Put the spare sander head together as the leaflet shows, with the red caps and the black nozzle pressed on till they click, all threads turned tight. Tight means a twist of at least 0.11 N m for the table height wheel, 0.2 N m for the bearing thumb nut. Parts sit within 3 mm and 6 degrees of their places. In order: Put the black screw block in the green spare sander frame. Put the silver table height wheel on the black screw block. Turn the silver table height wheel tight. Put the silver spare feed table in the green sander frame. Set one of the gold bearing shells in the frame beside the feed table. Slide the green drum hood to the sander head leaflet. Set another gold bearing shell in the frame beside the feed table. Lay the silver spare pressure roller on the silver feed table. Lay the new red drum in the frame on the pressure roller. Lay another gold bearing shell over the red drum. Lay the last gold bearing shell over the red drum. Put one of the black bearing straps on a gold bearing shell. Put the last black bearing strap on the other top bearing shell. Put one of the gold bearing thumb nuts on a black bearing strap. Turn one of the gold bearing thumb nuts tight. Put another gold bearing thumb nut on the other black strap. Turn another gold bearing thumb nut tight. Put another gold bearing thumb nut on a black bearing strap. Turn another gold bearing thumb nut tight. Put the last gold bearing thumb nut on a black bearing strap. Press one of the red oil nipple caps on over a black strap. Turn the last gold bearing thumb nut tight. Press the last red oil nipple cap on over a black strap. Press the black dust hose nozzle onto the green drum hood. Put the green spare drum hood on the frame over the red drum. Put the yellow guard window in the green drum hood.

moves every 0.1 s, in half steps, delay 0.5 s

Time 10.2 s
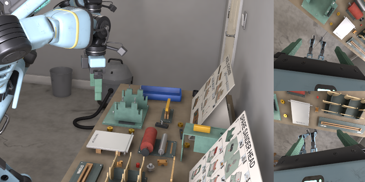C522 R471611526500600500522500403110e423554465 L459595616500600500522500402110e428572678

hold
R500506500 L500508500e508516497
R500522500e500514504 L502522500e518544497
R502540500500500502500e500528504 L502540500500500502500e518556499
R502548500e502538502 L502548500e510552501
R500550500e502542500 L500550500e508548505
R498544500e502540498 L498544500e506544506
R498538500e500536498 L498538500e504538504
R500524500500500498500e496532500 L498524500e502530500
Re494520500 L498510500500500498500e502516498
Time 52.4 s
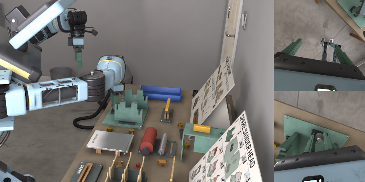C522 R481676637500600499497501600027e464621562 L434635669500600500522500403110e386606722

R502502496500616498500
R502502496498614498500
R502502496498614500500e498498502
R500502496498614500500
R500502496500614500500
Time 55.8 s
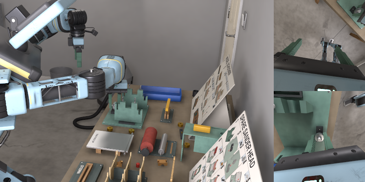C522 R482676637500600500400500492038e464618561 L435635669500600500522500403110e386606722

R500502498500396500500e502502498
R500500500500390502500
R500498500500388502500
R500500500500386500500e500500500
R500500500500386500500
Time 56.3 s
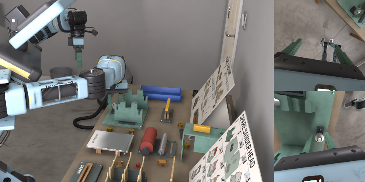C522 R482676637500600500405499469035e464619562 L435635669500600500522500403110e386606722

R500500500500386500500
R500500500500388502500e500502498
R500500500500388502500
R500500500500388500500e500498500
R500500500500388500500
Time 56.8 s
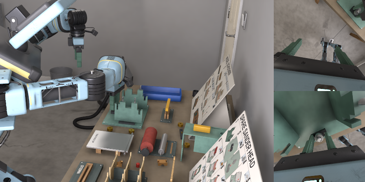C522 R482677636499600500480499402035e464620562 L435635669500600500522500403110e386606722

R500500500500388500500
R500500500500386500500e500498500
R500500500500386500500
R500500500500386500500
R500500500500386502500e498500502
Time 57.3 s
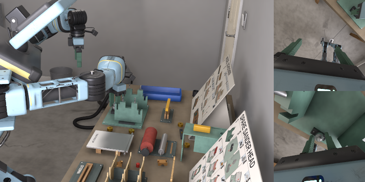C522 R482677636499600499576500434035e464620562 L435635669500600500522500403110e386606722

R500500500500386500500
R500500500500384500500
R500502500500382500500
R500500500500382500500e502496500
R500500500500380500500
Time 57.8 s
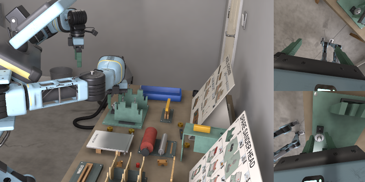C522 R481677636499600499594501535035e464620562 L435635669500600500522500403110e386606722

R500498500500382500500
R500498500500384500500e500498500
R500502500500386500500
R500500500500388500500
R500500500500394502484e500500500
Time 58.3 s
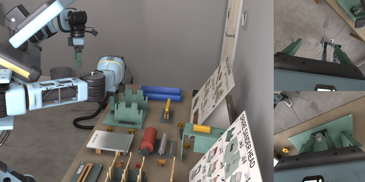C522 R482677636500600499511501599035e464621562 L435635669500600500522500403110e386606722

R500500500500430502500
R500500500500472500500
hold
R502500500500506500500
R502500500500544500500
